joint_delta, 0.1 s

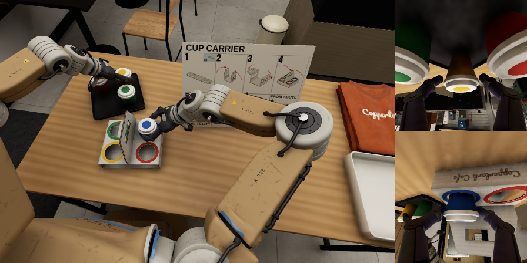R joints 117 45 -124 112 -21 18 -6, 424 -113 67, 12 71 -69, -99 17 0, 55, tips 0 -36 146, 0 36 146. L joints 100 -8 -105 31 -49 8 18, 665 22 62, 53 -30 -79, 49 87 0, 71, tips 0 44 146, 0 -43 146. Torso joints 368. Base. Camera 66 -264 678, 49 -3 -87, 0 -100 3

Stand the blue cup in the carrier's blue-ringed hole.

R484498500497505490490485t500507499i500489498 L499499499497502499500501t500500500i500499500 B500500500
